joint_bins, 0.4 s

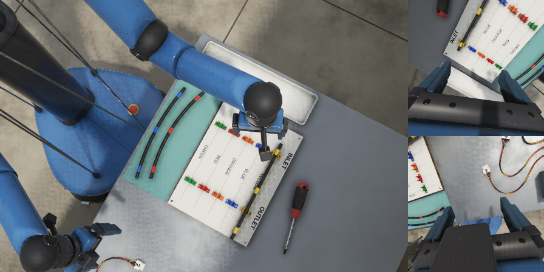R joints 8 -2 117 16 -100 -6, 465 -213 1008, 27 23 -94, 7 -97 -22, 94. L joints 4 24 94 2 -112 120, 582 244 1054, 10 -2 -100, -83 -55 -7, 94. Torso joints 819. Base. Camera 626 11 2153, -12 12 -98, 77 64 -2

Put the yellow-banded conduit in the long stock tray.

127 128 129 128 128 129 255 129 128 128 128 128 128 255 128 148 121 113
